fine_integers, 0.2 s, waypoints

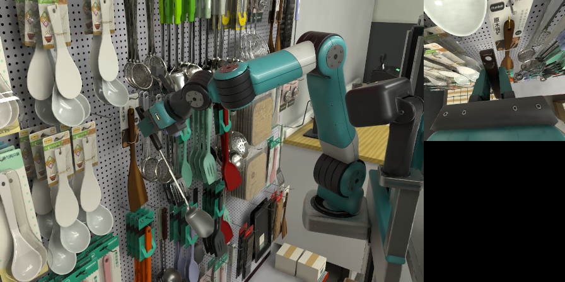R 689 109 1412, 78 -23 -59, -28 -96 0, 20. Camera 296 912 1717, 26 -89 -36, -96 -28 0
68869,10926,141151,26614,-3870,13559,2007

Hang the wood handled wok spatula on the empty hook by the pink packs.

70430,13459,141342,26735,-3877,13342,0
